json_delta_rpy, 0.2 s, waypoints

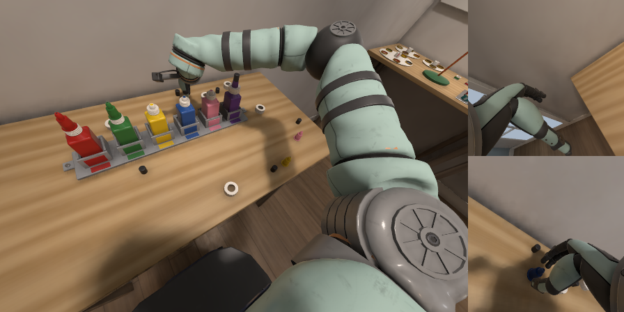R 667 -215 36, 0 0 -100, 94 -34 0, 31, tips 13 18 104, 18 61 106, 3 61 105. L 441 388 284, 0 0 -100, -95 -30 0, 81, tips 13 10 103, 18 -89 104, 3 -90 105. Base. Camera 217 -46 406, 38 -41 -83, -53 -83 17

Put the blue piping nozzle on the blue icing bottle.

{"right": {"position": {"x": 0.0, "y": 0.4, "z": -12.9}, "rotation": {"roll": 0.0, "pitch": -0.1, "yaw": 0.0}, "grip": 0.16, "thumb": {"thumb_x": 0.0, "thumb_y": 10.1, "thumb_z": 0.6}, "index": {"index_x": 0.0, "index_y": -10.8, "index_z": 0.0}, "middle": {"middle_x": 0.0, "middle_y": -10.7, "middle_z": 0.0}}, "left": {"position": {"x": -0.2, "y": 0.3, "z": 0.0}}, "base": {"forward": 0.0, "left": -0.1, "turn_left": 0.0}}
